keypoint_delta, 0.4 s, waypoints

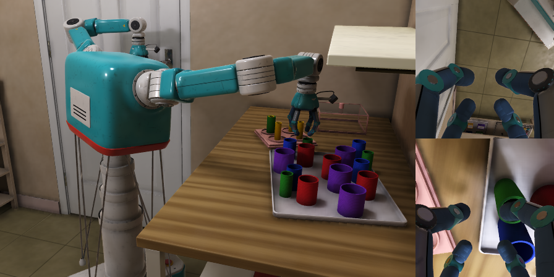R 310 388 1196, -1 100 0, -72 0 -69, 41, tips 0 -27 123, 27 0 123, 0 27 123, -27 0 123. L -318 312 1834, -1 100 0, 59 0 -81, 31, tips 0 23 123, 22 0 123, 0 -22 123, -22 0 123. Base. Camera 474, 0 33 94, 100 -1 0

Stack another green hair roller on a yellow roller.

R511503472504500500494499498i500500500m500499500r501500500 L500500500503500496497500504t500500500i501500500m500499500r499500500
